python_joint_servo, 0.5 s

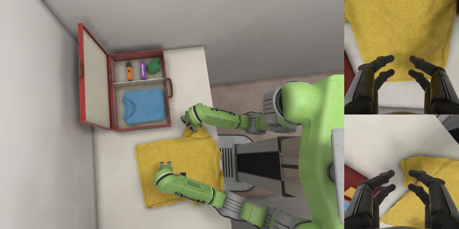R joints 6 -28 32 114 118 152 -25, 354 -222 68, 7 1 -100, -72 69 -4, 29, tips 19 -22 146, 18 22 146, -18 22 146, -18 -22 147. L joints -20 -11 64 60 126 143 59, 480 41 115, 2 -5 -100, -7 100 -5, 31, tips 18 24 147, 18 -24 147, -18 -24 147, -18 24 147. Torso joints 751. Base. Camera 444 -34 1257, 1 -19 -98, -100 -1 -1
right.servo_j([0.100, -0.487, 0.566, 1.982, 2.052, 2.650, -0.438])
right.gripper.move(0.029)
right.move_thumb(0.019, -0.022, 0.146)
right.move_index(0.018, 0.022, 0.146)
right.move_middle(-0.018, 0.022, 0.146)
right.move_ring(-0.018, -0.022, 0.147)
left.servo_j([-0.351, -0.194, 1.110, 1.049, 2.205, 2.493, 1.028])
left.gripper.move(0.031)
left.move_thumb(0.018, 0.024, 0.147)
left.move_index(0.018, -0.024, 0.147)
left.move_middle(-0.018, -0.024, 0.147)
left.move_ring(-0.018, 0.024, 0.147)
torso.move(0.751)
base.move(0.000, 0.000, 0.000)

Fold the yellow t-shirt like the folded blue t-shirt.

right.servo_j([0.060, -0.496, 0.577, 1.952, 2.033, 2.666, -0.465])
right.gripper.move(0.028)
right.move_thumb(0.019, -0.022, 0.147)
right.move_middle(-0.018, 0.022, 0.147)
left.servo_j([-0.429, 0.191, 0.788, 0.897, 2.317, 2.279, 1.304])
left.gripper.move(0.026)
left.move_thumb(0.018, 0.022, 0.147)
left.move_index(0.018, -0.022, 0.147)
left.move_middle(-0.018, -0.022, 0.147)
left.move_ring(-0.018, 0.022, 0.147)
